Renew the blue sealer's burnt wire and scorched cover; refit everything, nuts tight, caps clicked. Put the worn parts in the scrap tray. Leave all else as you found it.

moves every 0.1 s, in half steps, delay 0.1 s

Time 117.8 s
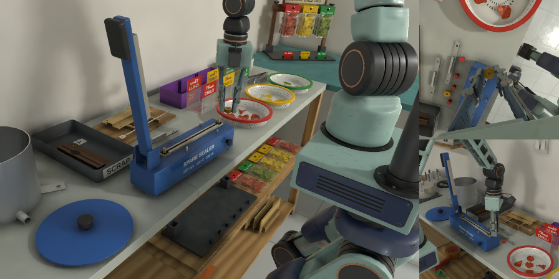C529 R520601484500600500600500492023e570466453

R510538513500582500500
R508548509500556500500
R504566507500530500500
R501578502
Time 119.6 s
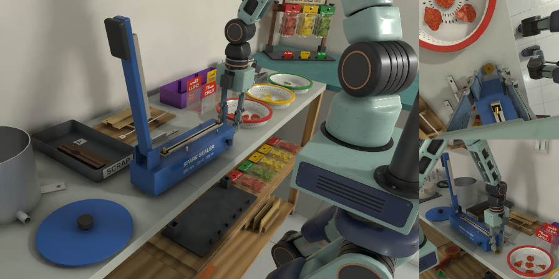C529 R522618487500600500580500440034e562471460

R470420462491500505478
R452450440490500506500
R438478421488500507500
R432494411488500507500
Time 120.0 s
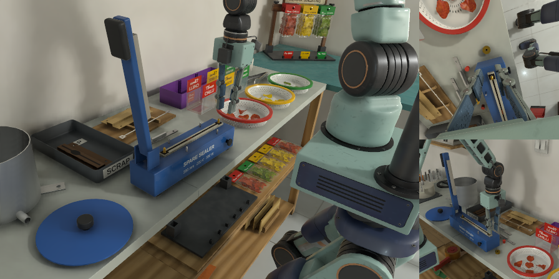C529 R517599481497600497580501440028e569464449

R432500408488500507500
R435504413488500507500
R440506424489500509500
R458508446492500507500
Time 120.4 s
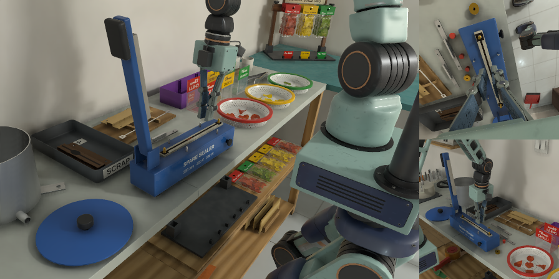C529 R503598462492599489580500440012e564464447

R475510466495500503500
R488508484
hold
hold
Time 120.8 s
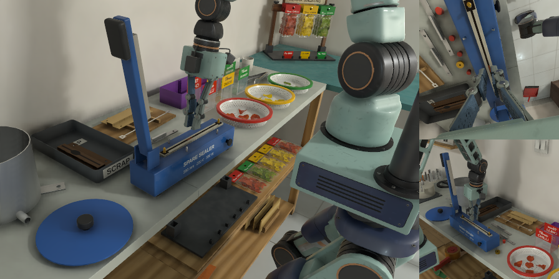C529 R495599451489598484580500440012e561466448

hold
R501514502
R501526502
R501532502
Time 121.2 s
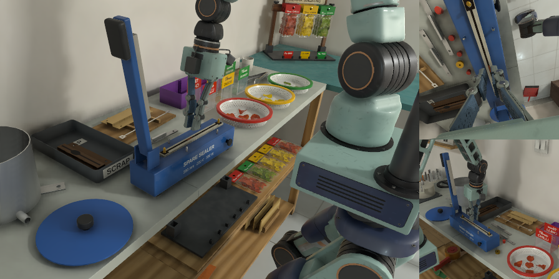C529 R495600451489598484580500440012e560466449

R500528500
R500520500
R500510500
hold
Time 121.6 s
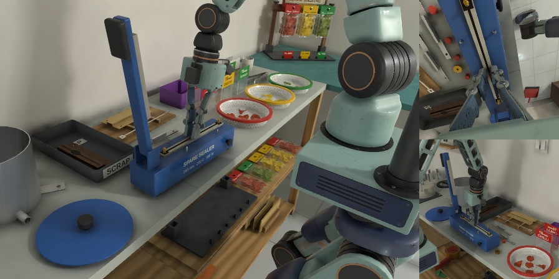C529 R495606451489598484580500441012e557469452

hold
R500504500500500500494
R500504500500500500494
R500504500500500500495
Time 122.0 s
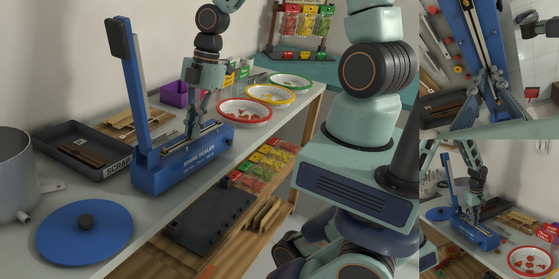C529 R495606451489598484580500440010e557469452

R500502500500500500494
hold
hold
hold
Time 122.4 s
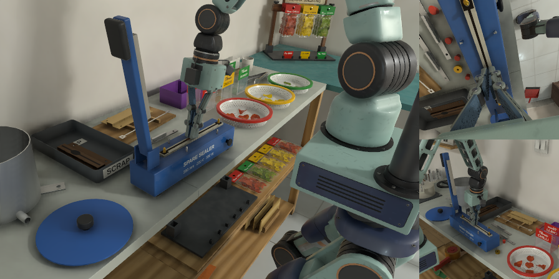C529 R495607451488598484580500440002e557469452

hold
R500490500
R500480500
R498470501
R493468504
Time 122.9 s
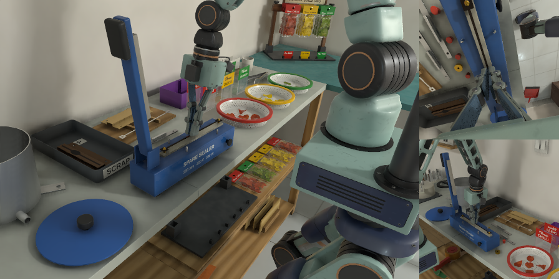C529 R495604451489598484580500440002e558468451

R472476512
R450488521498504501500
R426498529498526501500
R410500534500548500500
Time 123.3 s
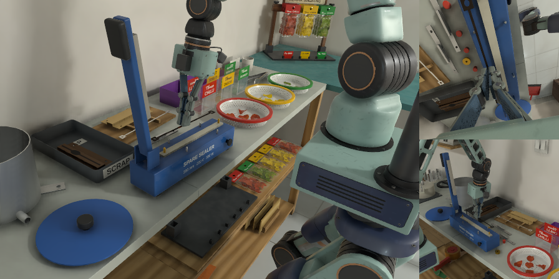C529 R487599455488598484578500437002e558468451

R403500529503562501500
R400502524501568502500
R397504516501568502500
R397504509501568502500
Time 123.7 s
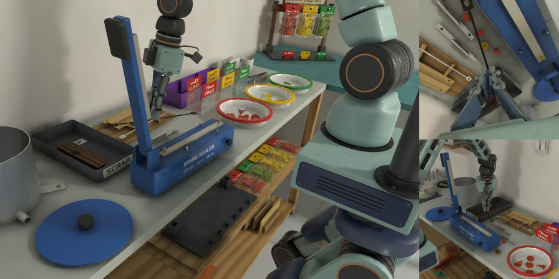C529 R466600460483598491541499409002e545473450

R398504501501568502500
R398504499501568502500
R396506498501570502500
R397506497503568501500
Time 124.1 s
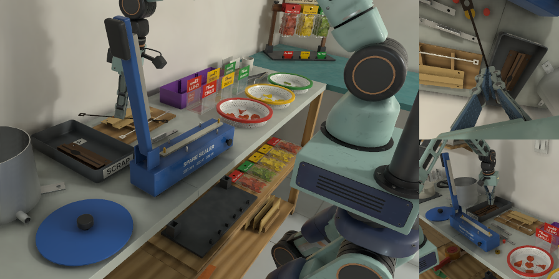C529 R443601461481598501491499400002e529481443

R409510497503562501500
R422516498501554502500
R449522501499536503500
R477524500501516502500
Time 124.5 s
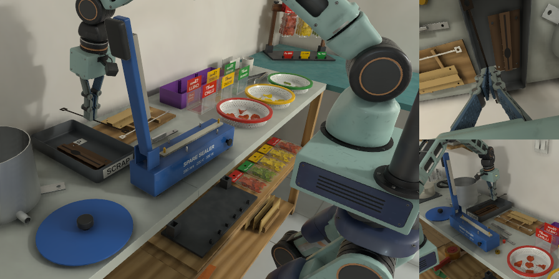C529 R426603460484598509452500412002e513494433

R494516501
hold
hold
hold
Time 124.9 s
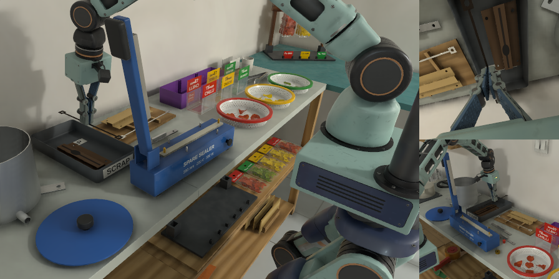C529 R423607460484598511446500416002e510498432

R500516500
R500536500
R499558498
R499568498
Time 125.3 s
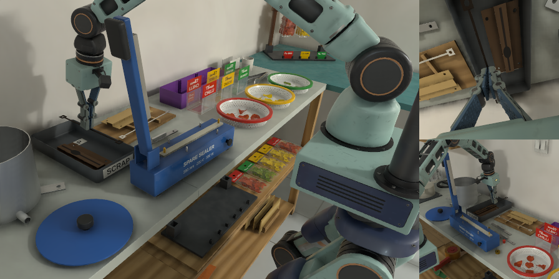C529 R423612460484598511446500416002e509499432

R500560500
R500544500
R500524500
R500510500498500501510
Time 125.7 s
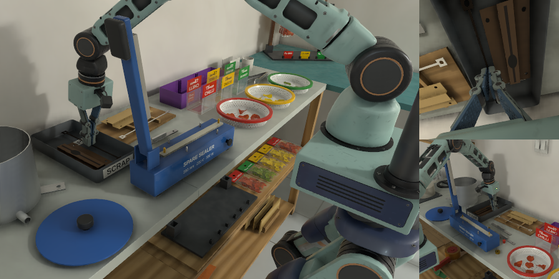C529 R423624460484598511446500416002e505506433

R500502500500500500504
hold
R500500500
hold
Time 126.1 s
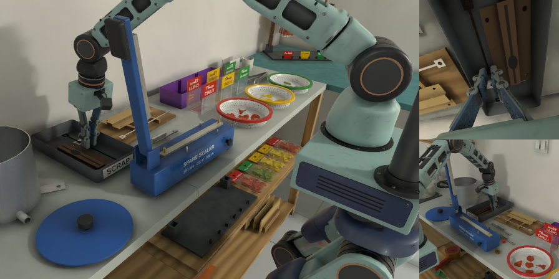C529 R423624460484598511446500416010e505507433

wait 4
R500480500
R503458501500496500500
R509438506498478497500
R520436518494456490506
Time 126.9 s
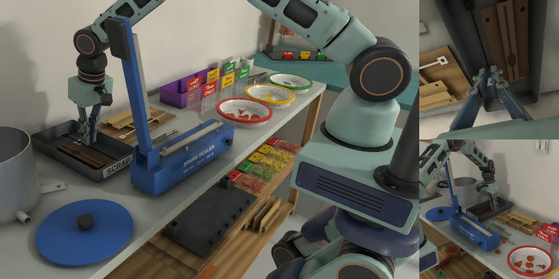C529 R423620460483598511447500415010e506504433

R540456543493436485500
R561482561496422482500
R574496572498412478500
R579500576502408476500
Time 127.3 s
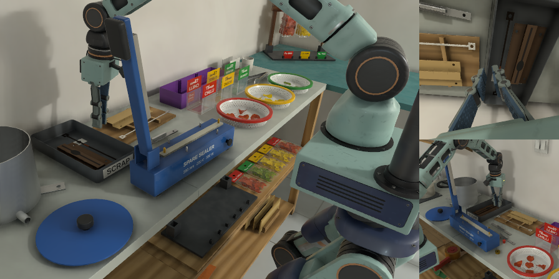C529 R431610468491600502489501401016e513500445

R580500578507408477500
R577502577510408478500
R574506572512410481500
R563512565514422484500
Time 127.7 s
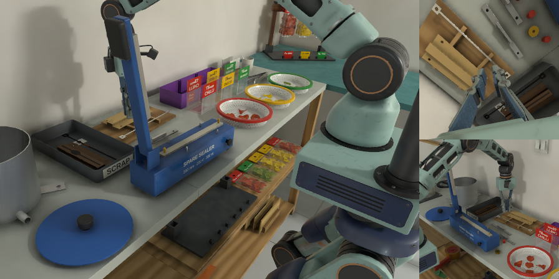C529 R449610485507600505556500417016e518500456

R543516544511446491500
R523520523507468496500
R508514509503486498500
hold
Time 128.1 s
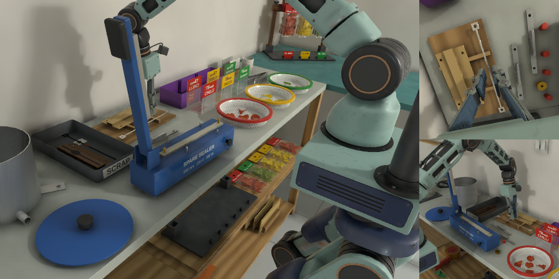C529 R459614496509598516586500449016e522498458

hold
hold
hold
R498512501
R498526504
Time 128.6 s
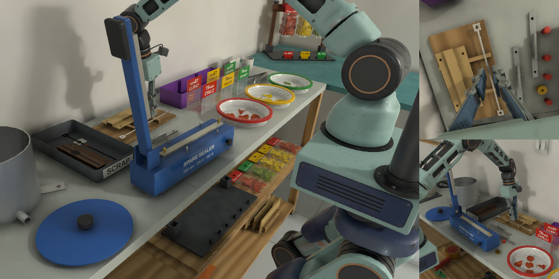C529 R459614496510598517587500450016e521498458

R498532504
R498530501
R498518501
R500510500
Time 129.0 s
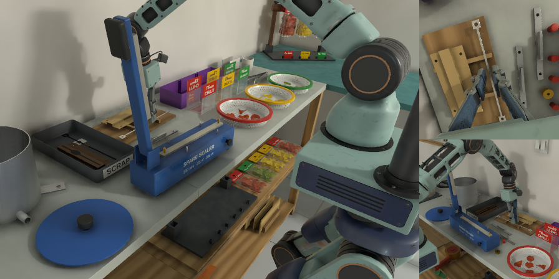C529 R458620497510598517587500450016e519502459

hold
hold
hold
R500500500500500500484
hold
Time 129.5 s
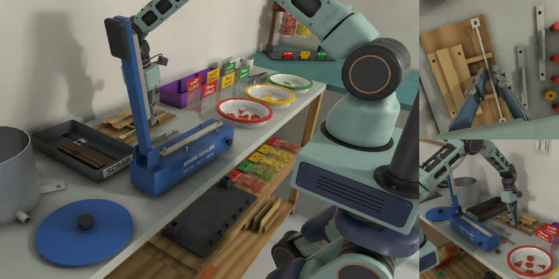C529 R458622497510598517587500450016e519502459

hold
hold
hold
hold
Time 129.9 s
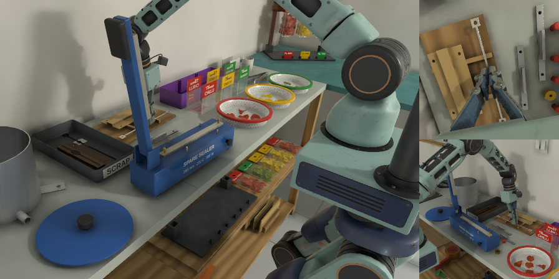C529 R458622497510598517587500450003e519502459

hold
hold
R502480499
R506460494
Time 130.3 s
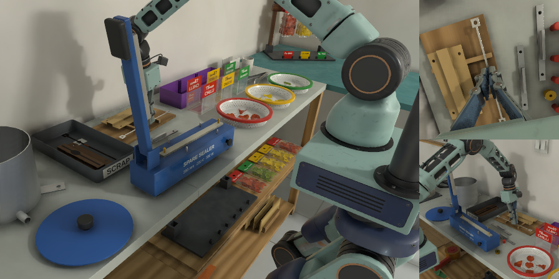C529 R459621497510598517587500450003e519502459

R519442474500502500500
R534436451500504500500
R547442434499506498500
R555456425499506498500
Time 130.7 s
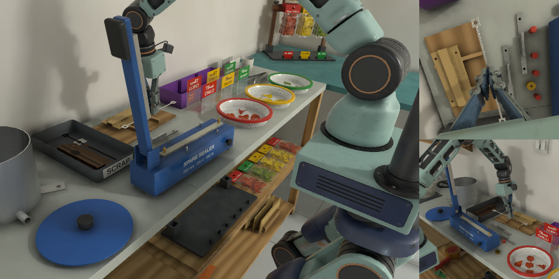C529 R464609489509598517586501448003e525491455

R560466421499506498500
R563468419499506498500
R567476422498506497500
R569488425498508497500
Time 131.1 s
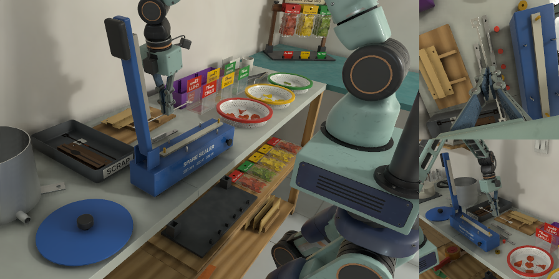C529 R477601472510598517583501445003e534477445

R569496432499508498500
R565500442
R549502458499504498500
R531504474
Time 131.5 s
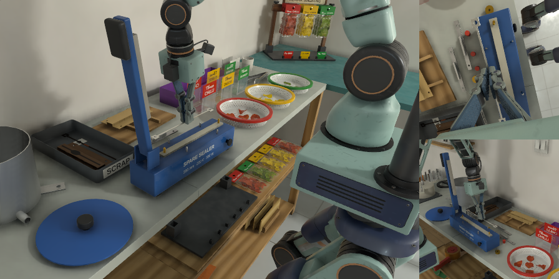C529 R492600458511598517581501441003e543468436

R513502487
hold
R500500500
hold
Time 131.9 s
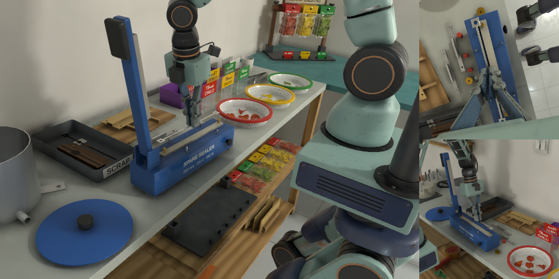C529 R495600456512598516580500440003e545467434

R502500499
R506502494
R510504489
R510504489
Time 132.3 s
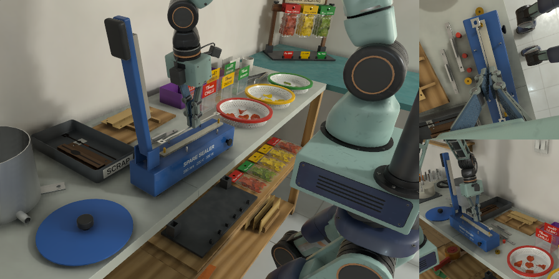C529 R495601455512598516580500440003e546467434

R509506492
R505510497
R502514499
R500516500
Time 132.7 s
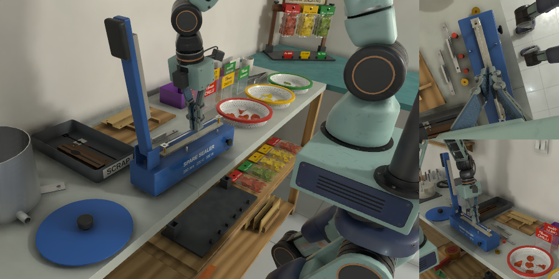C529 R497602454512598516580500440003e546467433

R500516500
R500516500
R500514500
R500508500
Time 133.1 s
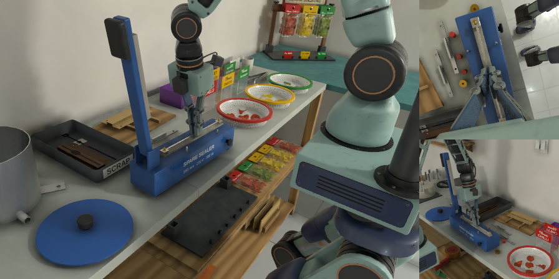C529 R497606454512598516580500440003e543468434

hold
hold
R500500500500500500510
R500500500500500500504
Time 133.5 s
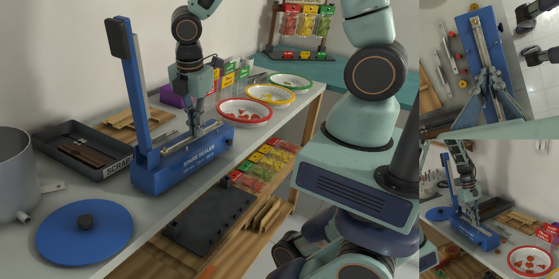C529 R497607454512598516580500440004e543469435

R500502500
hold
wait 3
R498484501
R492466502500498500500
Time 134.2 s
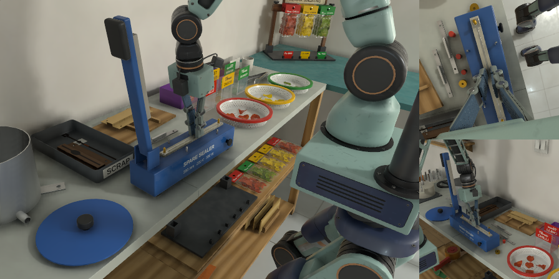C529 R497606454512598516580500440010e543468435

R476458510497492502500
R455464518493484504524
R431482528490476506500
R418504534488474507500
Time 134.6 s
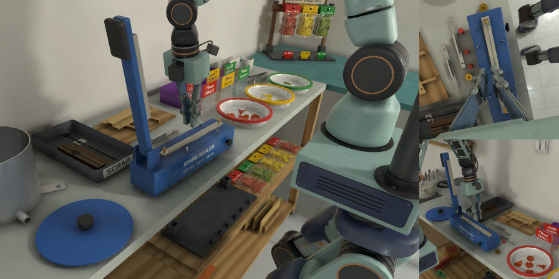C529 R492599456509599514584500446011e546467435

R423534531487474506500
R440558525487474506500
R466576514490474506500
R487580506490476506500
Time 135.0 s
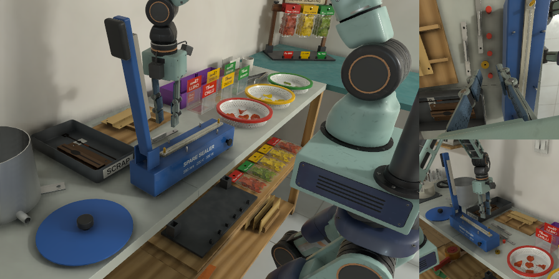C529 R476605462504600505593499463034e538476447

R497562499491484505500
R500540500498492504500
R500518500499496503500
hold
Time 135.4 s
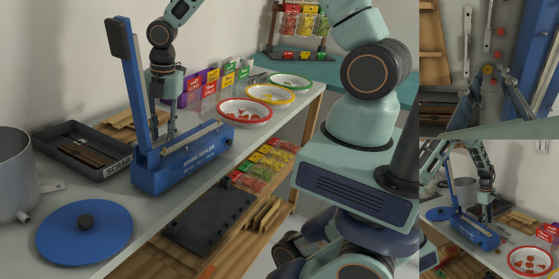C529 R474618463500600500597500475034e533483454

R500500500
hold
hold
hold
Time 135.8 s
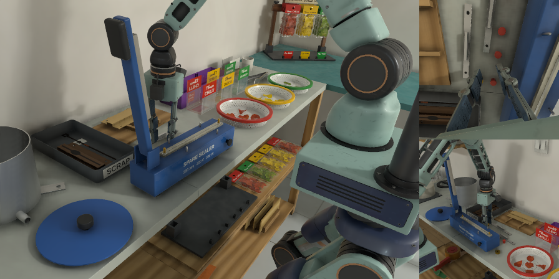C529 R474619462500600500597500476034e533483455

R489500497500462500500
R477500493500424500500
R470500490502406499500
R468500489500400500500
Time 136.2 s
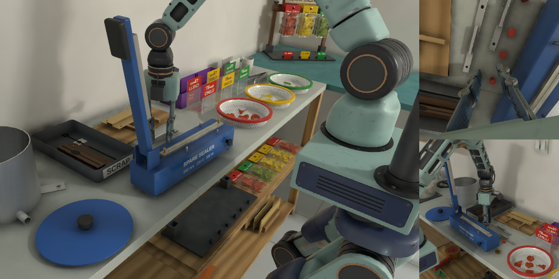C529 R472619462500600500600500495034e533485457

R470500490500406500500
R477502493500420500500
R487500494500454500500
R495500499
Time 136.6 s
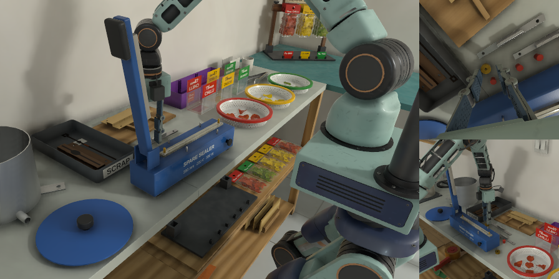C529 R466619460501600500578499562034e531491463

hold
hold
R499512498
R496526498
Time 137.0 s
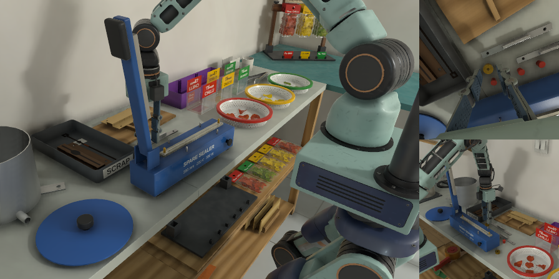C529 R464619459500600500570499572034e531491463

R496534498
R498532501
R498520501
R500508500
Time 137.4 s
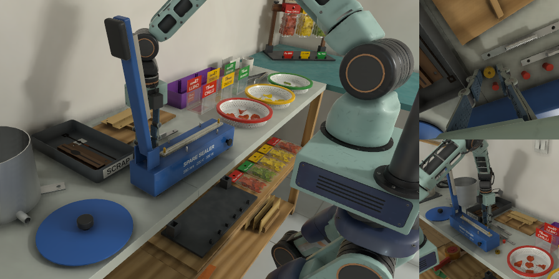C529 R464625459501600500570499571034e528495464

R500504500
hold
R500504500500500500482
hold
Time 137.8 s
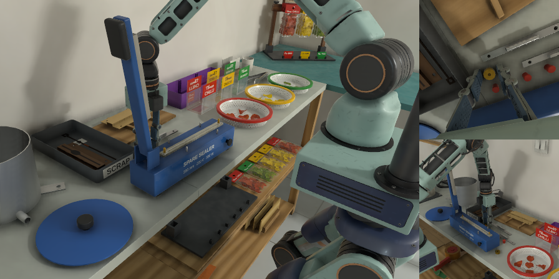C529 R464626459500600500570500571034e528496464

hold
hold
hold
hold
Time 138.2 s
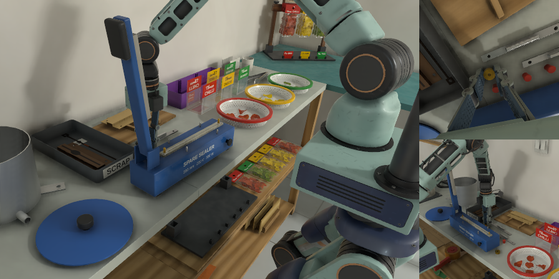C529 R464626459500600500570500571023e528496464

hold
R502502499500500500504
hold
hold
R500502500
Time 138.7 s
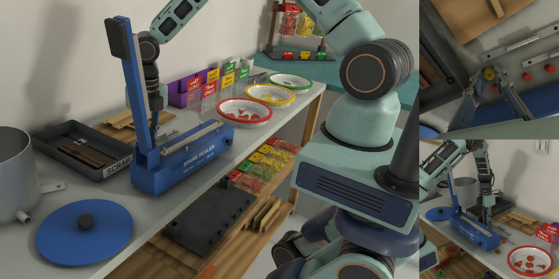C529 R464626459500600500570500572022e528495464

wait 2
R500484500
R500464500500496500500
R500434500499476503500
R502414499499458503500
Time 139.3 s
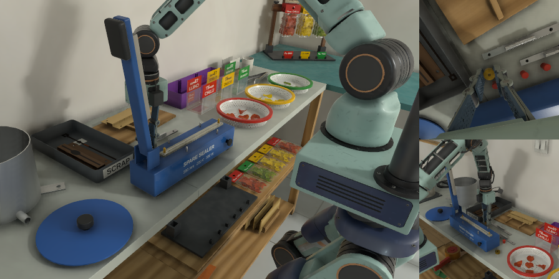C529 R464621459500600500567500574022e529493464

R506408494499450503500
R510414482498446501500
R524436462500446500500
R536462443498448501500
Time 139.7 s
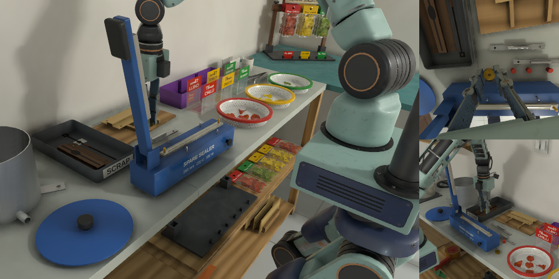C529 R466602456497600499534502594022e540484464

R545486428498448501500
R552498419498446501500e528482497
R551504422497448502500e525498515
R546504432496454500500e521510531
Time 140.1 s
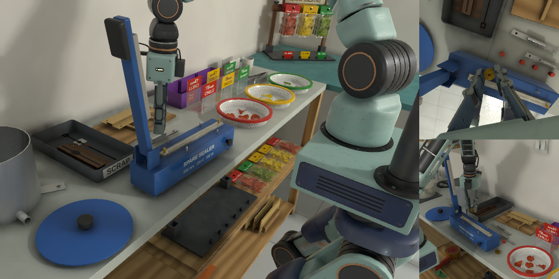C529 R476599440496600498494502600022e547478461

R532502452497468499500e512518535
R519502470497482499500e506518529
R508500486e503512517
R502500496e500506507
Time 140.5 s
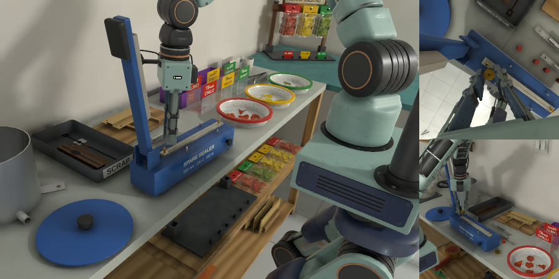C529 R482599431497600495473503596022e551480467

Re498502501
hold
R499500498
R491504496
R484508496
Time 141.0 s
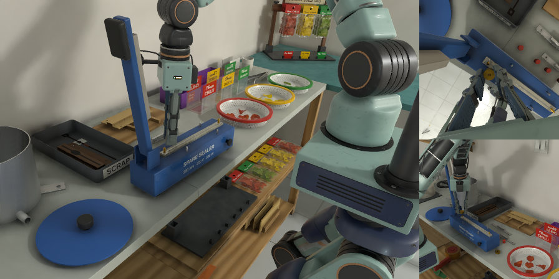C529 R482599431497600495473504596022e551481468

R482510497
R486510497501500502500
R493512497
R497512499
